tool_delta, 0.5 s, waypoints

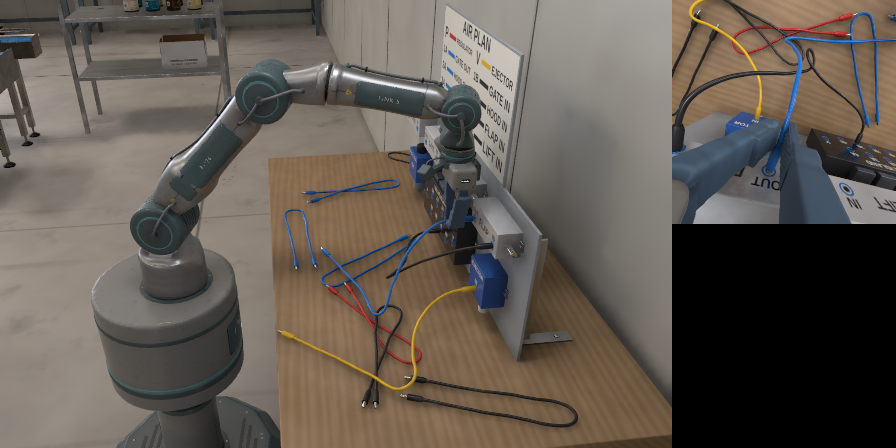R 237 640 1113, 2 100 1, -11 -1 99, 7. Base. Camera 1663, -1 50 87, 100 1 0

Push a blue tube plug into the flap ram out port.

R484500499500498500493
